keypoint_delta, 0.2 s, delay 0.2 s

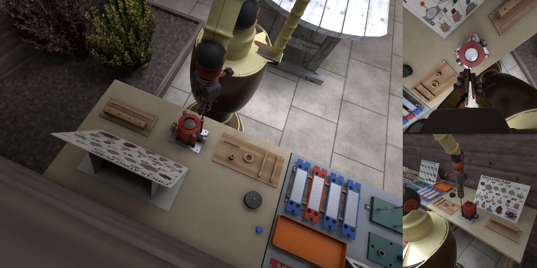R 69 736 446, 2 100 0, -51 1 86, 4. Base. Camera 1756, 8 91 42, 100 -8 0

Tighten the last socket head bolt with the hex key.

R501500508477501499518501493 B500500500
